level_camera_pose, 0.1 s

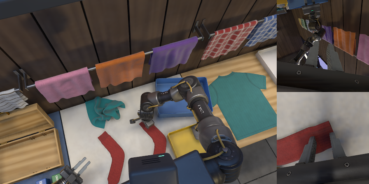R 50 1266 362, 0 100 0, -55 0 84, 31. L -259 1095 113, 67 -1 74, -69 -39 61, 19. Camera 1284, 0 91 42, 100 0 0
R512817340500600500445500584031 L435774278567499574431461561019

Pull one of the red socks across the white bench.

R512818340500600500445500584031
